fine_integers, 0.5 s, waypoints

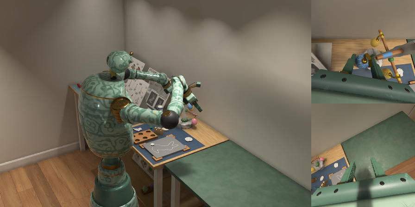R 486 -254 469, 61 -1 -80, -2 -100 -1, 46. L 614 450 215, 59 -4 -81, -1 -100 4, 42. Base. Camera -286 -1935 1368, 26 86 -43, 96 -29 0
48622,-25407,46877,29751,-324,10052,4570,61430,45020,21497,29443,22,9645,4206,0,0,0

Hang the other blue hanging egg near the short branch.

48618,-25420,46872,29751,-324,10051,4570,61903,43840,20498,29735,311,9412,3983,5,-6,0
